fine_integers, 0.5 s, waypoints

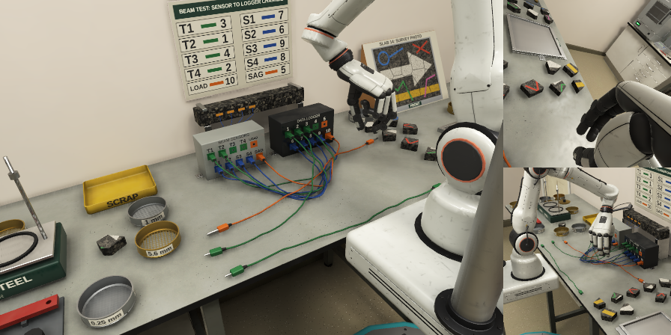R 449 -113 146, 2 -2 -100, -74 -67 0, 19, tips 21 46 177, 33 87 178, 9 87 178, -14 57 94, -31 55 85. Base. Camera -232 554 539, 80 -34 -49, -44 -90 -9
44911,-11345,14576,28638,-12648,455,1896,2126,4630,17664,3341,8659,17801,862,8654,17824,-1415,5724,9395,-3055,5531,8473,0,0,0

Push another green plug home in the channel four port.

44672,-11574,14681,28621,-12649,450,1919,2162,4555,17672,3342,8652,17802,900,8695,17823,-1419,5728,9390,-3031,5580,8449,-2448,-2864,65
